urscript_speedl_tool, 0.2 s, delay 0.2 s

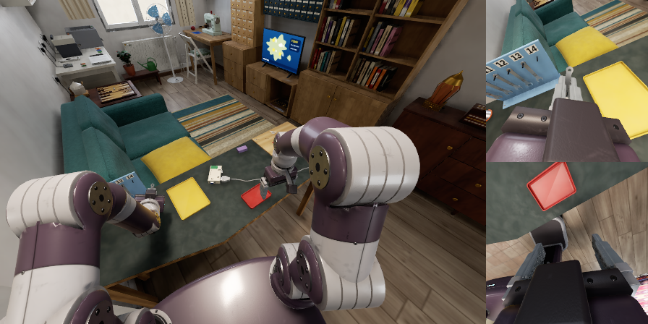R 121 535 363, 0 100 0, 94 0 34, 94. L -369 596 395, -39 48 79, 89 40 21, 9. Base. Camera 718, 0 73 69, 100 0 0

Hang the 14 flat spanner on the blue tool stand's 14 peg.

speedl(in_tool([0.000, 0.000, 0.000, 0.00, 0.00, 0.00]), a=5) # right
rq_move(0) # right
speedl(in_tool([0.000, -0.072, 0.084, 0.26, 0.22, -0.76]), a=5) # left
rq_move(255) # left
set_base([0.000, 0.000, 0.00])
